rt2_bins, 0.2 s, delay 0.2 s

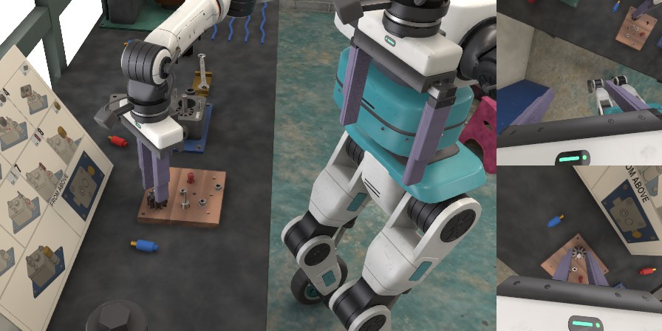R 590 9 54, 0 0 -100, 22 -98 0, 32. L 370 310 305, 0 0 -100, 0 -100 0, 128. Base. Camera 802 740 727, -37 -68 -63, -90 44 6

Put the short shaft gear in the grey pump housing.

0 128 128 128 128 128 128 255 128 128 128 128 128 128 0 128 128 128
